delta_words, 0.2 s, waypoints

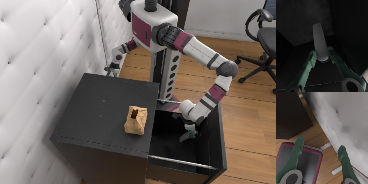R -211 1055 965, -32 88 -37, -58 13 80, 100. L 297 927 473, 30 95 -10, 24 2 97, 32. Camera 1569, 0 78 63, 100 0 0

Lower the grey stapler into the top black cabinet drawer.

R down 19 L down 19 tipaway 0 close 32
